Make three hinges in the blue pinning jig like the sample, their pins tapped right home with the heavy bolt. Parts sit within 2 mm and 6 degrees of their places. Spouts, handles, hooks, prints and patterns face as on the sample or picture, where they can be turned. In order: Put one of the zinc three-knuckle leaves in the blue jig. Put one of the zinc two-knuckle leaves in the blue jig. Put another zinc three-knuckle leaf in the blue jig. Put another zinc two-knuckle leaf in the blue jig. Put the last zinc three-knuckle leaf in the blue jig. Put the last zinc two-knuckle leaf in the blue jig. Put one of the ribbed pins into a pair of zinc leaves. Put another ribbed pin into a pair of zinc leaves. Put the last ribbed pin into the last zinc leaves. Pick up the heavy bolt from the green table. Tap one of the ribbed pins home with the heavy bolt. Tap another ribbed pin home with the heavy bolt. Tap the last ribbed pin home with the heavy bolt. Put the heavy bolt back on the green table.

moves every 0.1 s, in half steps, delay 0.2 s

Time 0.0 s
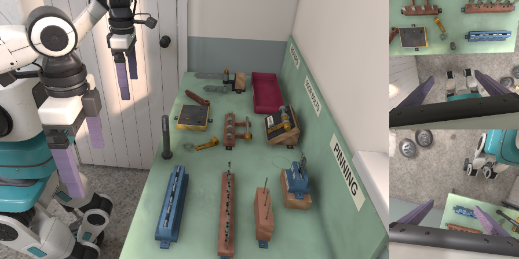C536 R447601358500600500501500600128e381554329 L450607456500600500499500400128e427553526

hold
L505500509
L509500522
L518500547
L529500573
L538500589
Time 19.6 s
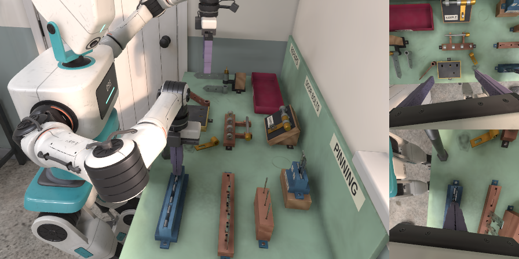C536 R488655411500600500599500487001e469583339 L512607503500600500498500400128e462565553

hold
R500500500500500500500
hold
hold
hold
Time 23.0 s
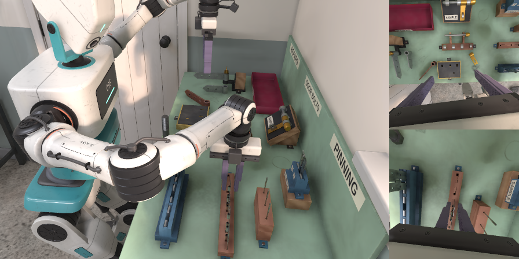C536 R527659398500600500599500487022e474590344 L513607503500600500498500400128e462565553

hold
hold
R500498500
R500486500
R498470501
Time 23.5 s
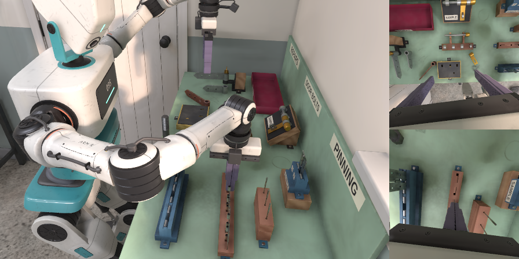C536 R527659398500600500599500487000e474590344 L513607503500600500498500400128e462565553

R479454502
R454444504e480470484
R430450505e470468473
R409466508
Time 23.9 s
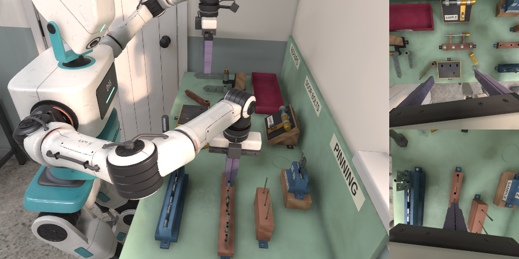C536 R524651398500600500599500487000e472585342 L513608503500600500498500400128e462565553

R401476510
R399478511
R401482510
R405490510e473488478
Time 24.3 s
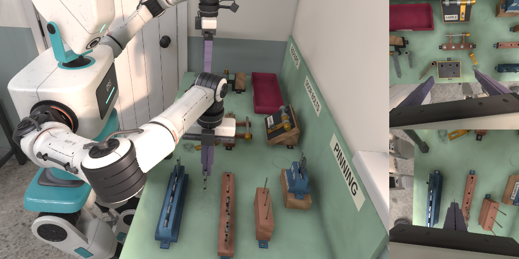C536 R504643400501600500599499487000e464581335 L513607503500600500498500400128e462565553

R435508505
R470524503
R492522502
R498510501
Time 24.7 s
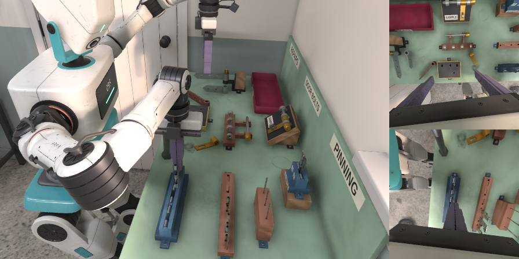C536 R487643401501600500599499487000e460581332 L512607503500600500498500400128e462565553

hold
hold
R502508499
R500518500
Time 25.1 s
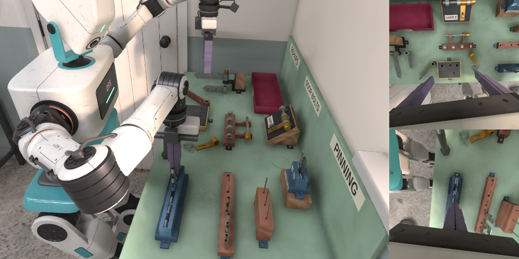C536 R487645402500600500599500487000e461581331 L512607503500600500498500400128e462565553

R498530501
R498538501
R500536500
R500530500
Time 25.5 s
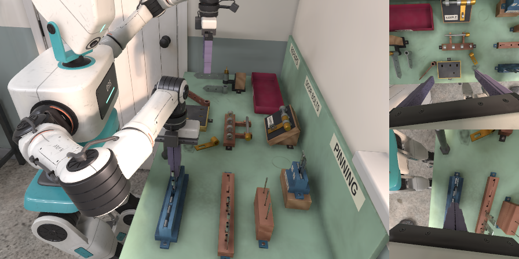C536 R487650402500600500599500487000e461584331 L513607503500600500498500400128e462565553

R500518500
hold
hold
R500500500
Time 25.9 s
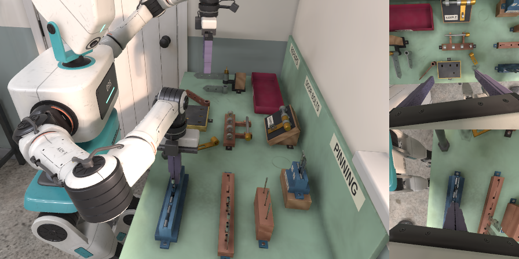C536 R487655402500600500599500487000e462586331 L512607503500600500498500400128e462565553

hold
hold
hold
R500500500500500500522
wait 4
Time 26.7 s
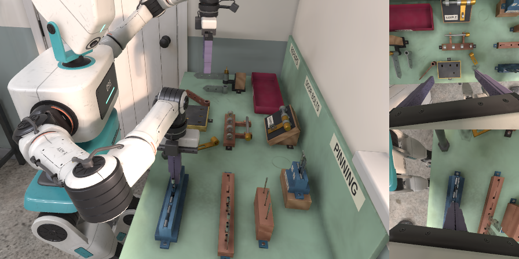C536 R487655402500600500599500487010e462586331 L513607503500600500498500400128e462565553

hold
R500494500
R500480500
R505460497
R518438491
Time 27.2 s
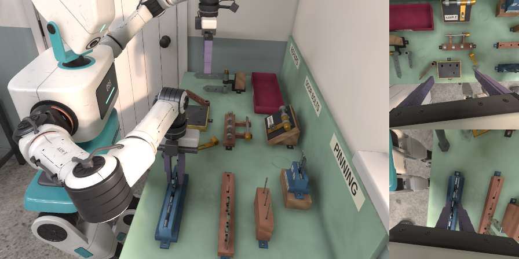C536 R487654402500600500599500487022e462585331 L513607503500600500498500400128e462565553

R539440479
R568472466
R587502456
R596512451e510508506
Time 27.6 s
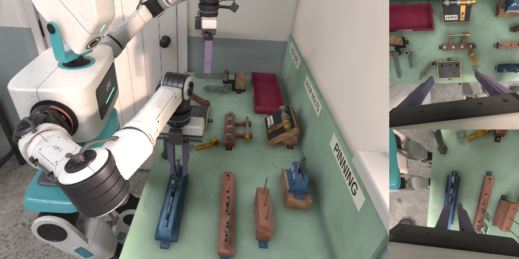C536 R493643398500600500599500487022e461583331 L512607503500600500498500400128e462565553

R596512451
R596512451
R585526455
R558550469
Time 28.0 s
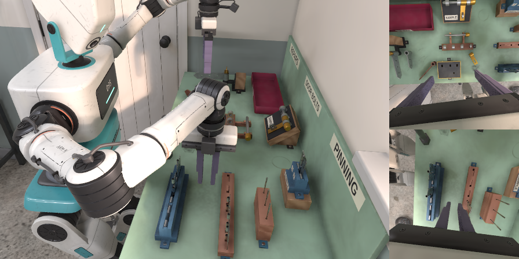C536 R514645388499600500599501487022e464585333 L512607503500600500498500400128e462565553

R530562484
R512554496
R504538498
R500518500
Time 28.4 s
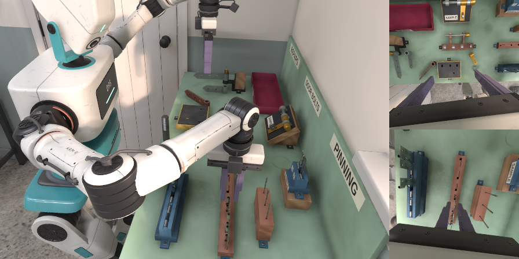C536 R525655382499600500599501487022e467590335 L513607503500600500498500400128e462565553

hold
hold
hold
R500500500500500500478
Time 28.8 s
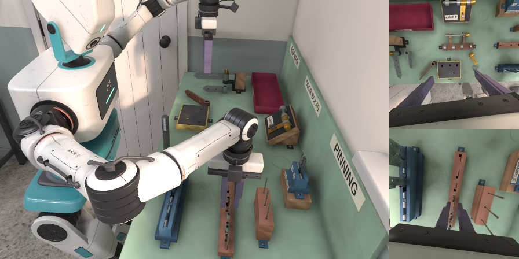C536 R525658382500600500599500487022e467591334 L513607503500600500498500400128e462565553

hold
hold
hold
hold
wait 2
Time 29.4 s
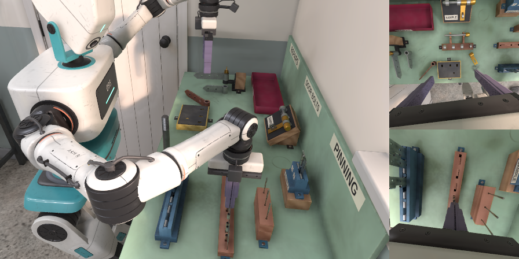C536 R525658382500600500599500487001e467591334 L513607503500600500498500400128e462565553

R500488500
R498472501
R482454505
R459444508e479472486
R432450513e470476478
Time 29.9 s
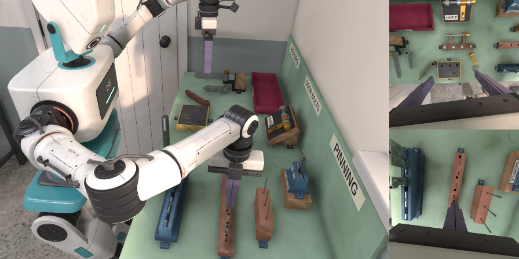C536 R524654382500600500599500487001e466589334 L513608503500600500498500400128e462565553

R414466517e461484469
R404478520
R401480519
R403484518
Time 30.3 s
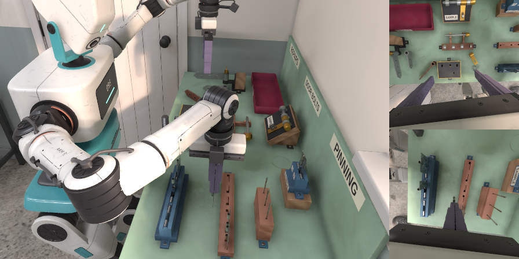C536 R508645386501600500599499487001e458585328 L513608503500600500498500400128e462565553

R406492516
R433506511
R464518505
R486518503
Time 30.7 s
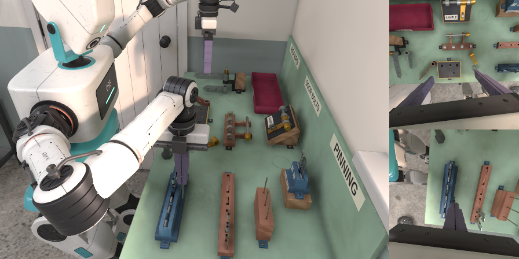C536 R488642389501600500599499487001e452585324 L512607503500600500498500400128e462565553

hold
hold
hold
R500508500
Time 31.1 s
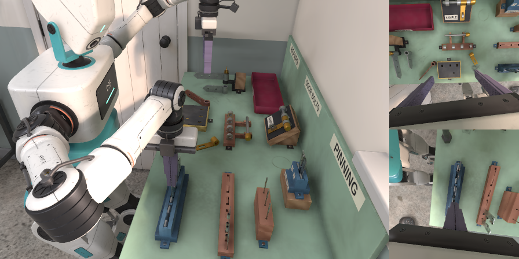C536 R485645390500600500599500487001e452586323 L513607503500600500498500400128e462565553

R500518500
R500532500e498506496
R498540501
R499536503
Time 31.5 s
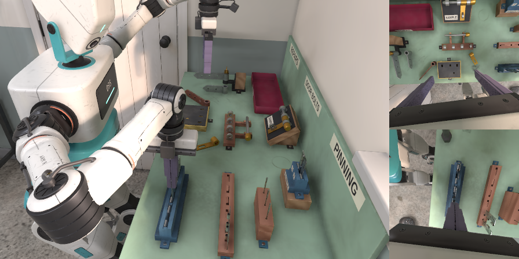C536 R485649390500600500599500487001e452587323 L513607503500600500498500400128e462565553

R499530507
R501516511
R501504515
hold
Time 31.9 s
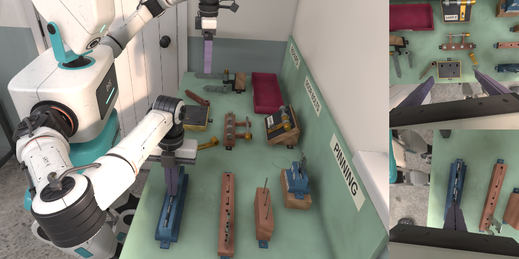C536 R485655391500600500599500487001e453589323 L513607503500600500498500400128e462565553

hold
R499502503
hold
R500500500500500500500
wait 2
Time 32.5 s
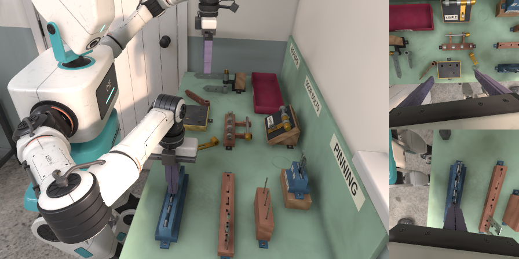C536 R486655392500600499599500487001e455588324 L513608503500600500498500400128e462565553

hold
R500500500500500500522
hold
hold
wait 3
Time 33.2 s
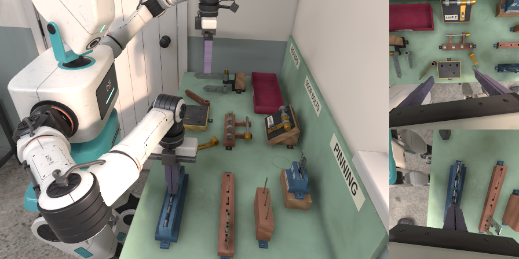C536 R486655392500600499599500487020e454588324 L513607503500600500498500400128e462565553

hold
R501488502503500501500
R501472502
R512450496
R527434488
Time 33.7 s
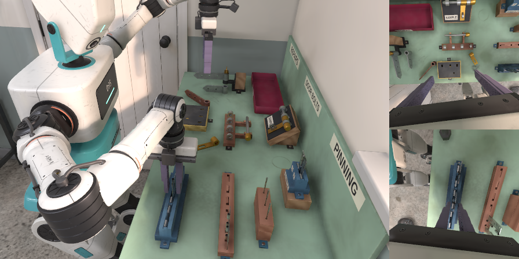C536 R486653392500600500599500487022e454588324 L513607503500600500498500400128e462565553

R554454474
R579488460
R594510455e517504511
R597514453
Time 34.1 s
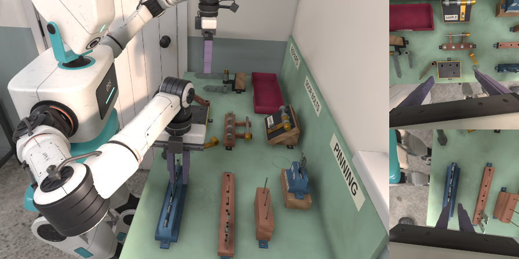C536 R494643388500600501599500487022e455586325 L512607503500600500498500400128e462565553

R597514453
R594516455
R572536464
R543560479
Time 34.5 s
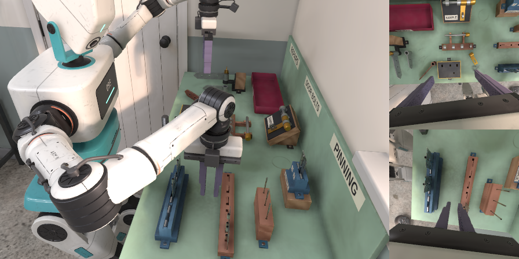C536 R515645378499600501599501487022e461587329 L513607503500600500498500400128e462565553

R519562490
R505546497
R500526500
hold
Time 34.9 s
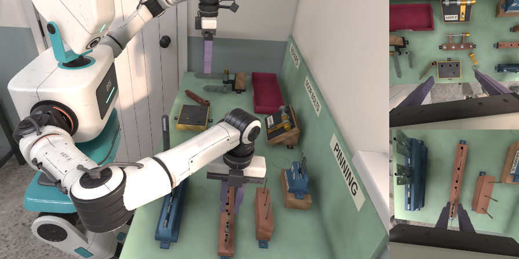C536 R524656374499600500599501487022e463592330 L513607503500600500498500400128e462565553

hold
hold
R500500500500500500477
hold
hold
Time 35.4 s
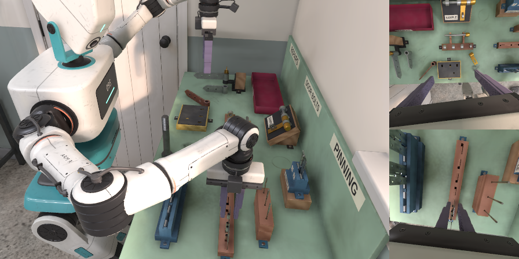C536 R523658374500600500599500487022e463593330 L513607503500600500498500400128e462565553

hold
hold
R500500500
R500494500
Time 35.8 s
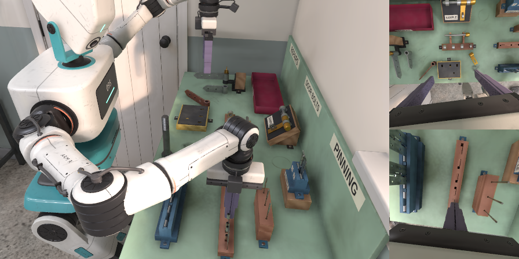C536 R524658374500600500599500487001e463593330 L513607503500600500498500400128e462565553

R500480500
R490462503
R468446508e481474490
R443442512e470472482
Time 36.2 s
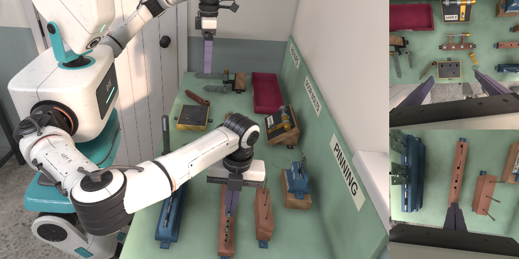C536 R523654374500600500599500487001e462591330 L513608503500600500498500400128e462565553

R420456516
R405472517
R399478520
R399480520
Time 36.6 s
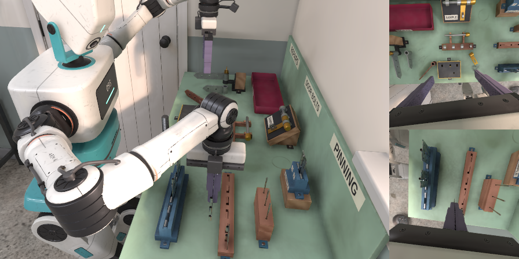C536 R507645377501600500599499487000e454587324 L513607503500600500498500400128e462565553

R406486519
R422498515e469496485
R453516509
R482524505
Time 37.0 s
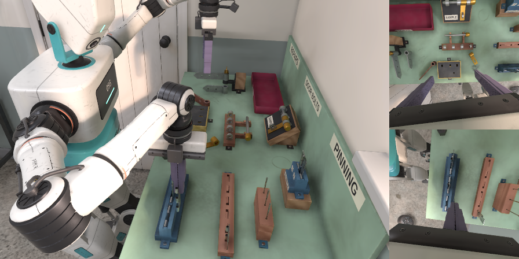C536 R487642381501600500599499487000e446587319 L512607503500600500498500400128e462565553

R496516502
hold
hold
R500508500
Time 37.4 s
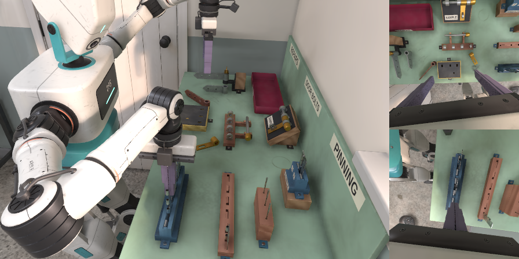C536 R484645382500600500599500487000e445588319 L513607503500600500498500400128e462565553

R500520500
R500530500
R498536501
R498536501
